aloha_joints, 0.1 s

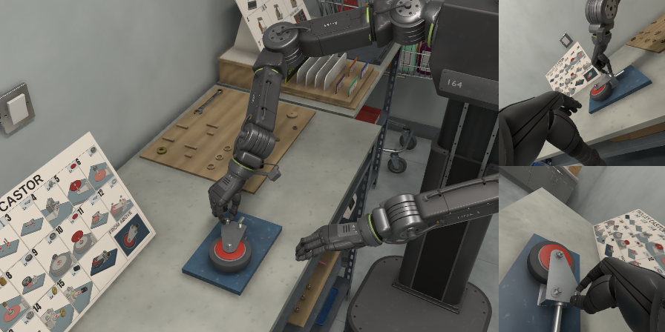R joints 55 66 -79 87 41 -45 63, 556 -429 70, 0 0 -100, 94 -35 0, 2, tips 14 28 105, 13 49 106, 6 38 58, -8 34 53, -18 33 48. L joints 75 1 -103 56 104 -18 -23, 589 -168 116, 12 -27 -96, -41 87 -29, 81, tips 13 10 103, 18 -89 104, 3 -90 105, -11 -90 102, -24 -88 86. Torso joints 835. Base. Camera 1316 101 938, -68 -41 -61, -52 85 0
[1.305, 0.013, -1.798, 0.972, 1.815, -0.310, -0.403, 1.00, 0.013, 0.010, 0.103, 0.018, -0.089, 0.104, 0.003, -0.090, 0.105, -0.011, -0.090, 0.102, -0.024, -0.088, 0.086, 0.966, 1.149, -1.386, 1.512, 0.718, -0.784, 1.105, 0.03, 0.014, 0.028, 0.105, 0.013, 0.049, 0.106, 0.006, 0.038, 0.058, -0.008, 0.034, 0.053, -0.018, 0.033, 0.048, 0.835, 0.000, 0.000, 0.000]

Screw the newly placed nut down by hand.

[1.304, 0.013, -1.797, 0.972, 1.816, -0.310, -0.404, 1.00, 0.013, 0.010, 0.103, 0.018, -0.089, 0.104, 0.003, -0.090, 0.105, -0.011, -0.090, 0.102, -0.024, -0.088, 0.086, 0.965, 1.150, -1.386, 1.515, 0.716, -0.785, 1.108, 0.09, 0.013, 0.024, 0.104, 0.012, 0.055, 0.106, 0.006, 0.038, 0.057, -0.008, 0.034, 0.053, -0.018, 0.033, 0.048, 0.835, 0.000, 0.000, 0.000]
